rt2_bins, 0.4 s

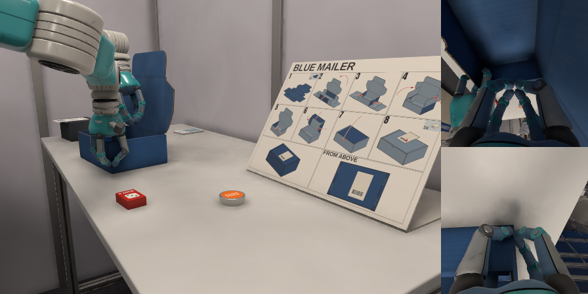R 442 -71 29, 0 8 -100, -76 65 5, 5, tips 0 -13 120, 5 0 117, 0 6 118, -11 0 119. L 526 -20 124, 10 -34 -94, 73 67 -16, 8, tips 0 11 122, 10 0 122, 0 -10 122, -9 0 122. Base. Camera 247 -930 244, 50 84 -21, 85 -52 -2

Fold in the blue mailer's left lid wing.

0 130 115 128 128 129 113 255 128 123 133 134 128 135 128 134 135 122 128 135 109 182 139 140 128 79 190 128 134 128 135 128 128 128 122 128 121 128 128 128 128 128
